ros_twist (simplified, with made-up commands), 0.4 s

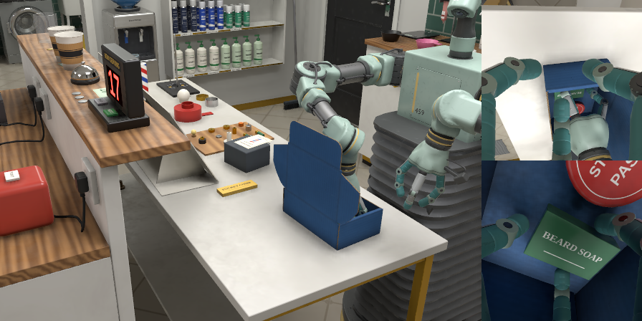R 468 61 801, 0 0 -100, -100 -6 0, 69, tips 0 -42 146, 37 21 146, -37 22 146. L 401 234 936, 18 -16 -97, 83 55 6, 45, tips 0 31 147, 26 -15 147, -26 -15 147. Base. Camera 1263 981 1531, -43 -80 -42, -88 47 0

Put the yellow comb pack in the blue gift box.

right_twist: {linear: {x: -0.004, y: -0.040, z: 0.181}, angular: {x: 0.00, y: 0.00, z: -0.11}}
right_gripper: {position: 0.079}
right_thumb: {thumb_x: 0.000, thumb_y: -0.011, thumb_z: 0.000}
right_index: {index_x: 0.008, index_y: 0.004, index_z: 0.000}
right_middle: {middle_x: -0.009, middle_y: 0.004, middle_z: 0.000}
left_twist: {linear: {x: 0.000, y: 0.000, z: 0.000}, angular: {x: 0.00, y: 0.00, z: 0.00}}
left_gripper: {position: 0.045}
left_thumb: {thumb_x: 0.000, thumb_y: 0.000, thumb_z: 0.000}
left_index: {index_x: 0.000, index_y: 0.000, index_z: 0.000}
left_middle: {middle_x: 0.000, middle_y: 0.000, middle_z: 0.000}
cmd_vel: {linear: {x: 0.000, y: 0.000}, angular: {z: 0.000}}
